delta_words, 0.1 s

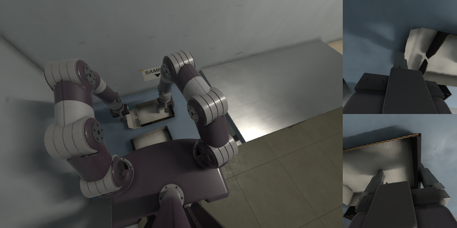R -41 758 434, -2 100 0, 95 2 31, 93. L -301 727 348, -3 100 -1, 95 3 31, 0. Base. Camera 771, 0 89 46, 100 0 0

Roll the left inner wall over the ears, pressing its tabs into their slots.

R down 9 near 1 tipaway 0 open 1 L right 16 up 15 away 5 tipaway 0 B500500500
